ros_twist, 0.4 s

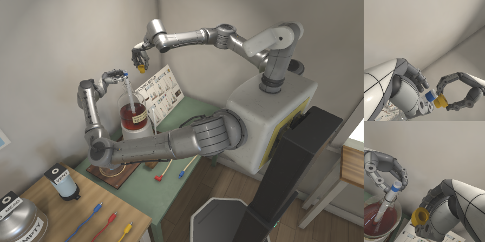R 732 63 529, 0 0 -100, 97 26 0, 34, tips 14 24 134, 25 74 135, 7 74 136, -11 68 132. L 745 168 513, -27 -96 1, -96 27 0, 30, tips 15 -27 134, 25 -74 135, 6 -74 135, -11 -75 131. Base. Camera -186 598 1107, 54 -49 -69, -67 -74 0

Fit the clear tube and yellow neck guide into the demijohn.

right_twist: {linear: {x: 0.000, y: 0.000, z: 0.000}, angular: {x: 0.00, y: 0.00, z: 0.00}}
right_gripper: {position: 0.019}
right_thumb: {thumb_x: 0.000, thumb_y: 0.000, thumb_z: 0.000}
right_index: {index_x: 0.000, index_y: 0.000, index_z: 0.000}
right_middle: {middle_x: 0.000, middle_y: 0.000, middle_z: 0.000}
right_ring: {ring_x: 0.000, ring_y: 0.000, ring_z: 0.000}
left_twist: {linear: {x: -0.009, y: -0.009, z: 0.011}, angular: {x: 0.02, y: 0.09, z: 0.00}}
left_gripper: {position: 0.031}
left_thumb: {thumb_x: 0.000, thumb_y: 0.000, thumb_z: 0.000}
left_index: {index_x: 0.000, index_y: 0.000, index_z: 0.000}
left_middle: {middle_x: 0.000, middle_y: 0.000, middle_z: 0.000}
left_ring: {ring_x: 0.000, ring_y: 0.000, ring_z: 0.000}
cmd_vel: {linear: {x: 0.000, y: 0.000}, angular: {z: 0.000}}
